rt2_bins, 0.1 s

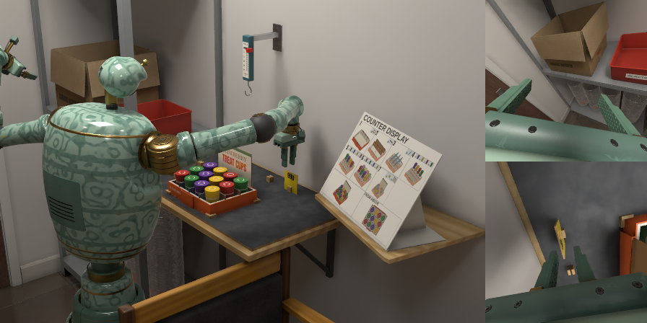R 618 -313 126, 0 3 -100, -97 23 0, 26. L 185 631 423, 82 41 -41, 16 -83 -53, 110. Base. Camera -1296 -1655 1033, 72 59 -36, 63 -78 -1

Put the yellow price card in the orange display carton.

0 128 128 128 127 128 128 194 128 128 128 128 128 128 0 128 128 128
